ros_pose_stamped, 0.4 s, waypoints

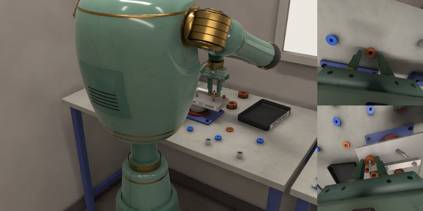R 423 -53 135, 0 0 -100, 0 100 0, 30. L 300 88 32, 0 0 -100, 0 100 0, 48. Base. Camera -816 -721 798, 70 55 -46, 61 -79 -3
right_pose: {position: {x: 0.4228, y: -0.0532, z: 0.1354}, orientation: {x: 0.000, y: -1.000, z: 0.002, w: 0.001}}
right_gripper: {position: 0.0303}
left_pose: {position: {x: 0.3003, y: 0.0879, z: 0.0324}, orientation: {x: 0.001, y: 1.000, z: -0.002, w: 0.001}}
left_gripper: {position: 0.0479}
base: {forward: 0.0000, left: 0.0000, turn_left: 0.000}

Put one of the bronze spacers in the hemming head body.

right_pose: {position: {x: 0.4231, y: -0.0541, z: 0.1062}, orientation: {x: 0.004, y: -1.000, z: -0.001, w: -0.002}}
right_gripper: {position: 0.0453}
left_pose: {position: {x: 0.2997, y: 0.0887, z: 0.0152}, orientation: {x: 0.001, y: 1.000, z: -0.001, w: 0.001}}
left_gripper: {position: 0.0079}
